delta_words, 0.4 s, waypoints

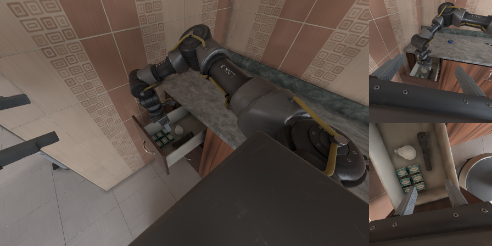R -101 566 465, 22 97 9, 57 -5 -82, 60. L -286 193 176, 59 26 76, 74 20 -64, 110. Camera 1413, 0 76 65, 100 0 0

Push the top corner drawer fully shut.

R left 149 down 2 near 34 tipaway 2 ccw 3 tipleft 11 L right 0
